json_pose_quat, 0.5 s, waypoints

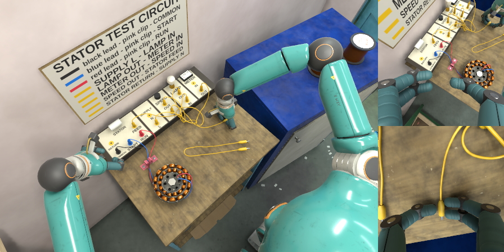R 514 -219 3, -5 -9 -99, 94 -34 -2, 12, tips 0 -16 127, 12 13 128, -12 13 128. L 637 214 216, 23 -46 -86, -92 -39 -4, 29, tips 0 24 130, 12 -23 131, -12 -22 131. Base. Camera 253 241 942, 34 -32 -88, -73 -68 -3
{"right": {"position": [0.514, -0.219, 0.003], "rotation": [0.022, 0.817, 0.575, -0.046], "gripper": 0.012, "thumb": [0.000, -0.016, 0.127], "index": [0.012, 0.013, 0.128], "middle": [-0.012, 0.013, 0.128]}, "left": {"position": [0.637, 0.214, 0.216], "rotation": [0.131, 0.800, -0.537, 0.233], "gripper": 0.029, "thumb": [0.000, 0.024, 0.130], "index": [0.012, -0.023, 0.131], "middle": [-0.012, -0.022, 0.131]}, "base": [0.000, 0.000, 0.000]}

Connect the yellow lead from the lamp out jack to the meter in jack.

{"right": {"position": [0.514, -0.219, 0.001], "thumb": [0.000, -0.012, 0.130], "index": [0.012, 0.012, 0.130], "middle": [-0.012, 0.012, 0.131]}, "left": {"thumb": [0.000, 0.023, 0.130]}}
